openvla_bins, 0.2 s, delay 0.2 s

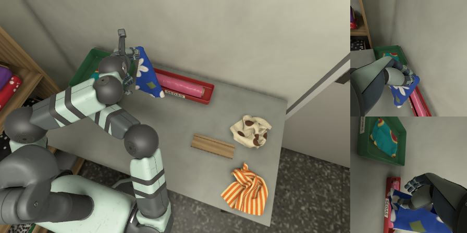R -195 -122 877, 49 24 84, -26 -88 40, 31, tips 13 18 105, 18 61 105, 3 61 105, -10 61 102. L -131 -227 707, 62 -40 67, 78 24 -57, 0, tips 10 -36 105, 17 -42 105, 3 -42 106, -11 -39 102. Base. Camera 957, -1 -41 -91

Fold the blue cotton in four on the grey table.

142 130 128 128 128 128 62 128 134 126 128 126 127 128 127 127 128 127 128 128 128 128 128 128 128 0 128 128 128 128 128 128 128 128 128 128 128 128 128 128 128
